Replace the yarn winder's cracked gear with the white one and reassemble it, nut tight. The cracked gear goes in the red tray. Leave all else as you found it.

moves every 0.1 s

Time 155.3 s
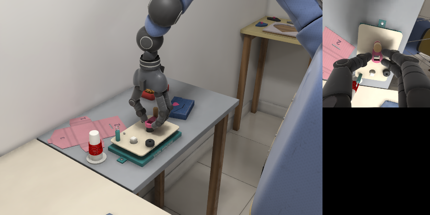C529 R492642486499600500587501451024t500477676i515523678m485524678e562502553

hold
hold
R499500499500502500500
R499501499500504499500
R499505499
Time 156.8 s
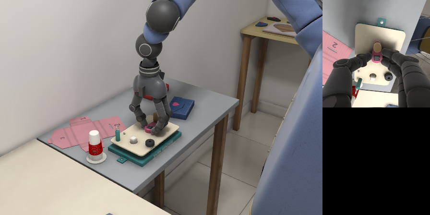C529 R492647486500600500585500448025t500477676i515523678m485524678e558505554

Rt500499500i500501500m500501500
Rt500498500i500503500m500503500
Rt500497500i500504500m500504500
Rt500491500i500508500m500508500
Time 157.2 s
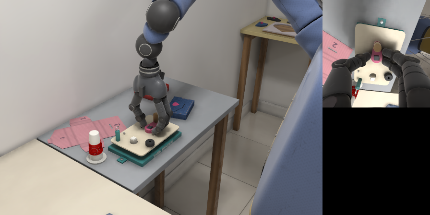C529 R492647486500600500585500448032t500473676i515526678m485528678e558505554

Rt500487500i500512500m500510500
hold
Rm500505500
hold
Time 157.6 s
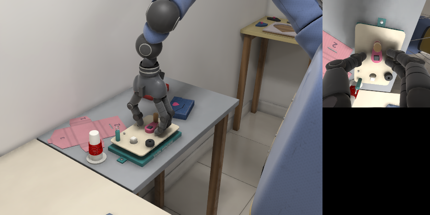C529 R492647486500600500585500448053t500461676i515537678m485537678e558505554

R500495499
R500488499
R500479499e511489497
R500470498e516484496
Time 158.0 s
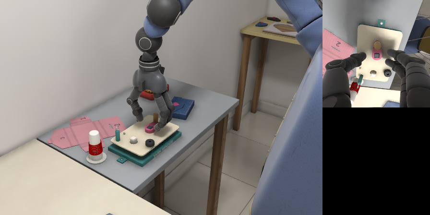C529 R492641487500600500585500448054t500461676i515537678m485537678e561502554

R494466494500499500500e512484492
R482468487500497500500e501487484
R469477479501494500500
R458487472501491500500
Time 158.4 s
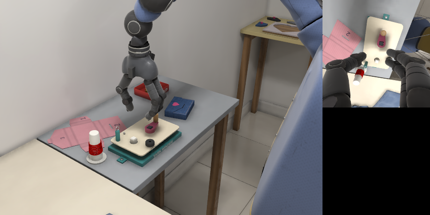C529 R482630481500600501588500453054t500461676i515537678m485537678e562496546

R453495468500489500500e465504464
R451498467500489500500e464506461
R452499468500489501500e466507460
R453499468500490501500e468508460
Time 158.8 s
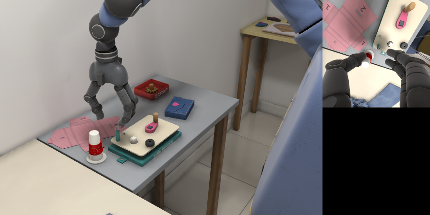C529 R462629468501600500595499468054t500461676i515537678m485537678e547498530

R460499473500491501500e474508466
R471499481500494501500e482507476
R484499489500497501500
hold
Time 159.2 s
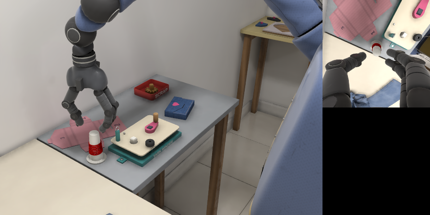C529 R451629461501600501597499475054t500461676i515537678m485537678e539500518

R500499498500499501500
hold
hold
hold
R500506499
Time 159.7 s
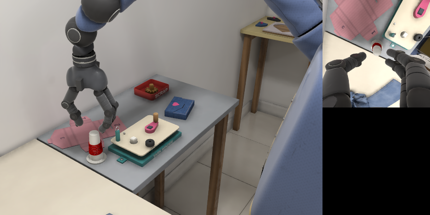C529 R451629461500600501597500476054t500461676i515537678m485537678e539500518

R500513499
R501519499499500500500
R501520500
R501518500
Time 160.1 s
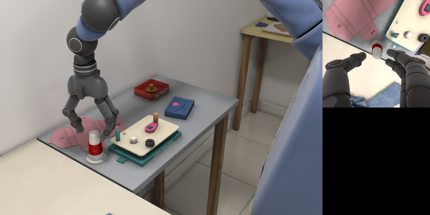C529 R451636461500600500597500476054t500461676i515537678m485537678e536504520

R501513499
R500506499
hold
hold
hold
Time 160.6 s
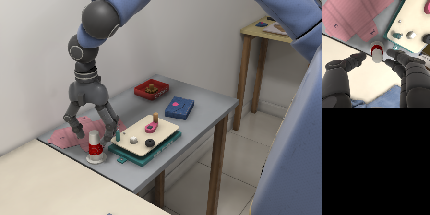C529 R451640461500600500597500476054t500461676i515537678m485537678e534506521

Rt500504500i500495500m500495500
hold
Rt500505500i500495500m500495500
Rt500505500i500495500m500495500
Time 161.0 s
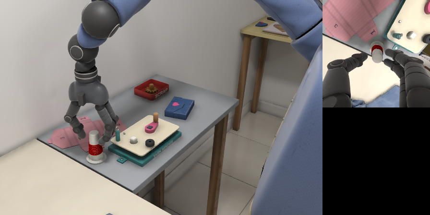C529 R451640461500600500597500476044t500466676i515532678m485532678e534506521

Rt500504500i500495500m500495500
Rt500504500i500495500m500495500
Rt500504500i500496500m500495500
Rt500504500i500496500m500495500
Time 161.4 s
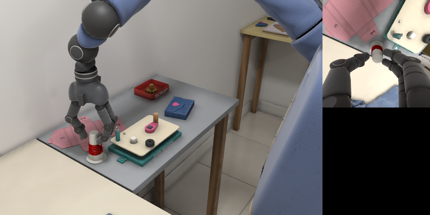C529 R451640461500600500597500476033t500471676i515527678m485526678e534506521

Rt500504500i500496500m500495500
Rt500504500i500496500m500495500
Rt500504500i500496500m500495500
Rt500504500i500496500m500495500
